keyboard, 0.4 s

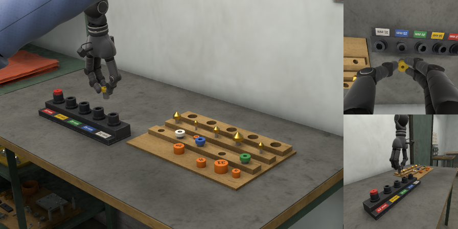R -233 615 1675, 2 100 9, -71 -5 70, 14, tips 0 -17 176, 15 17 176, -15 22 178. Camera 751, -2 39 92, 100 4 0

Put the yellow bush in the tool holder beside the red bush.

> a79 w46 i1 l1 x14
